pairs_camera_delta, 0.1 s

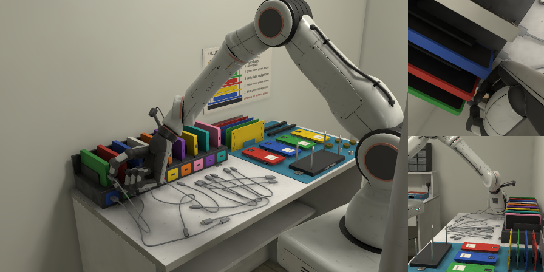R -265 124 1088, -84 32 -44, 14 90 40, 0, tips 25 52 155, 26 79 157, 9 64 89, -14 61 79, -31 59 72. Base. Camera 572, -2 -94 -34

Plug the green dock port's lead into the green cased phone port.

position x=-2 y=-2 z=+3 rotation rx=+0.0 ry=+0.1 rz=+0.1 thumb thumb_x=+4 thumb_y=+28 thumb_z=-17 index index_x=+6 index_y=-26 index_z=-19 middle middle_x=+0 middle_y=+0 middle_z=+0 ring ring_x=+0 ring_y=+0 ring_z=+0 little little_x=+1 little_y=+0 little_z=+0 | base forward=+0 left=+0 turn_left=+0.0
